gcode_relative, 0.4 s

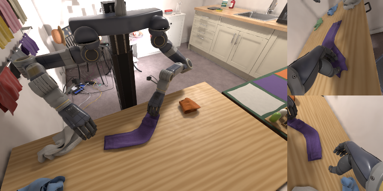R 429 -323 957, 0 0 -100, 81 58 0, 50, tips 15 14 124, 21 79 125, 4 80 125, -13 80 122, -28 82 109. L 346 40 806, 3 -4 -100, -54 84 -5, 25, tips 15 -27 124, 21 -67 125, 4 -67 125, -13 -68 122, -28 -70 109. Base. Camera 840 -225 1449, -68 29 -67, 41 91 -3

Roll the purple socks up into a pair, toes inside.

T1 G91 G1 X0.0 Y0.0 Z0.0 A0.0 B0.0 C0.0 S50.5
T2 G91 G1 X1.5 Y-2.9 Z-9.0 A0.0 B0.0 C0.0 S20.1
T2 M100 (thumb) -0.2 -3.1 0.0
T2 M100 (index) 0.0 1.9 0.0
T2 M100 (middle) 0.0 2.1 0.0
T2 M100 (ring) 0.0 7.4 0.0
T2 M100 (little) -0.2 7.2 0.0
